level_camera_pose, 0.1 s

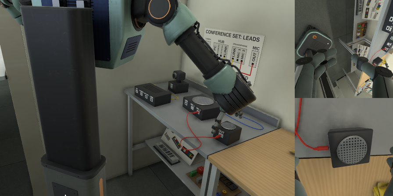R 396 516 926, 14 99 10, 80 -17 57, 126, tips 0 -95 132, 12 93 135, -12 92 135. L -388 430 1190, 57 81 -8, 79 -52 33, 30, tips 0 24 146, 12 -23 147, -12 -23 147. Base. Camera 608, 1 39 92, 100 -3 0
R599629481514599510580483557126t500500500i500500500m500500500 L403608547557581492579448533030t500500500i500500500m500500500 B500500500

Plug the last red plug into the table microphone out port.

R599632481514598510581483556126t500501500i500498501m500498501 L403608548557581492579448533030
